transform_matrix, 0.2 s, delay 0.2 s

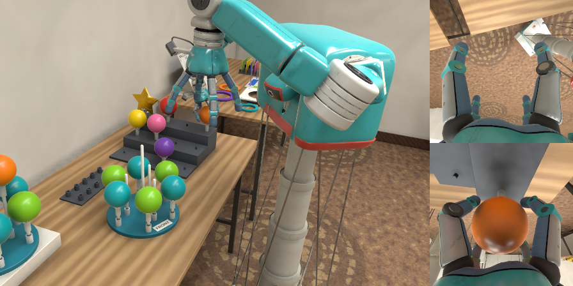R 186 -586 933, -33 18 -93, -91 -31 27, 88, tips 0 -53 123, 49 0 123, 0 49 123, -50 0 123. L 439 331 1324, 0 0 -100, 0 -100 0, 126, tips 0 73 123, 73 0 123, 0 -73 123, -73 0 123. Base. Camera 622 1058 1602, -25 -87 -43, -97 25 7
right matrix: 0.238 -0.913 -0.331 0.186 -0.933 -0.310 0.184 -0.586 -0.271 0.265 -0.925 0.933; gripper: 0.088; thumb: 0.000 -0.053 0.123; index: 0.049 0.000 0.123; middle: 0.000 0.049 0.123; ring: -0.050 0.000 0.123
left matrix: 1.000 0.002 -0.002 0.439 0.002 -1.000 0.001 0.331 -0.002 -0.001 -1.000 1.324; gripper: 0.126; thumb: 0.000 0.073 0.123; index: 0.073 0.000 0.123; middle: 0.000 -0.073 0.123; ring: -0.073 0.000 0.123
base: 0.000 0.000 0.000

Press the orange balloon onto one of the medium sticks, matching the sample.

right matrix: 0.237 -0.913 -0.332 0.187 -0.933 -0.309 0.185 -0.586 -0.271 0.266 -0.925 0.940; gripper: 0.067; thumb: 0.000 -0.037 0.122; index: 0.026 0.000 0.119; middle: 0.000 0.026 0.120; ring: -0.028 0.000 0.120
left matrix: 1.000 0.002 -0.003 0.439 0.002 -1.000 0.001 0.331 -0.003 -0.001 -1.000 1.324
